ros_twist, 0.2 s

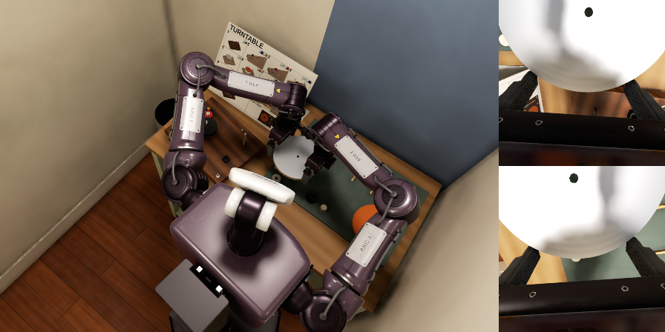R 490 51 161, -1 -1 -100, 100 0 -1, 110. L 488 206 162, 0 0 -100, -100 -1 0, 110. Base. Camera -146 -135 1293, 38 28 -88, 68 -73 6

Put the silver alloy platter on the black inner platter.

right_twist: {linear: {x: 0.002, y: 0.003, z: -0.001}, angular: {x: 0.00, y: 0.00, z: 0.00}}
right_gripper: {position: 0.110}
left_twist: {linear: {x: 0.002, y: 0.003, z: -0.002}, angular: {x: 0.00, y: 0.00, z: 0.00}}
left_gripper: {position: 0.110}
cmd_vel: {linear: {x: 0.001, y: 0.044}, angular: {z: 0.07}}
